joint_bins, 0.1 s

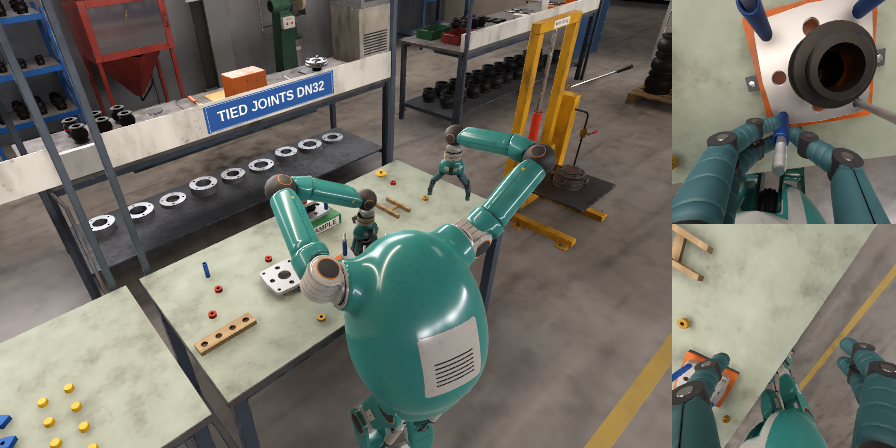R joints 29 124 -3 111 123 -86 155, 367 -412 222, 0 0 -100, -66 -75 1, 121, tips 0 -70 145, 12 68 146, -12 68 147. L joints 129 33 -95 113 -72 69 11, 336 -40 89, -1 3 -100, 1 -100 -3, 6, tips 0 12 145, 12 -11 146, -12 -10 146. Torso joints 441. Base. Camera -786 547 1111, 76 -32 -57, -42 -90 -5

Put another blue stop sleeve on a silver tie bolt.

128 128 128 128 128 128 128 243 128 128 128 128 128 128 128 128 128 128 128 128 128 128 128 128 0 128 128 128 128 128 128 128 128 128 128 128 128 128
